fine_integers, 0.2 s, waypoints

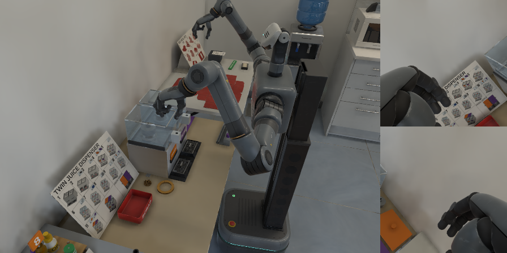R 453 -427 556, 8 2 -100, 98 18 9, 48, tips 17 14 124, 27 79 125, 6 79 125, -13 40 67. L 448 433 557, 9 -2 -100, -98 17 -9, 34, tips 16 -21 123, 26 -72 125, 6 -72 124, -13 -40 67. Base. Camera 239 1248 1115, 13 -80 -59, -99 -17 1
45263,-42721,55580,19769,23694,1039,4815,1674,1445,12390,2650,7941,12489,560,7879,12494,-1310,4022,6689,44835,43268,55680,-19795,23597,-1096,3392,1618,-2144,12312,2578,-7177,12477,560,-7195,12425,-1310,-4018,6657,0,0,0

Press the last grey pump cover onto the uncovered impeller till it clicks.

45240,-42733,55585,19787,23713,1028,4840,1701,1379,12393,2671,7856,12489,560,7845,12488,-1319,4017,6663,44917,43195,55687,-19788,23581,-1095,3407,1632,-2111,12317,2602,-7178,12407,560,-7200,12422,-1338,-4005,6500,1,0,1018
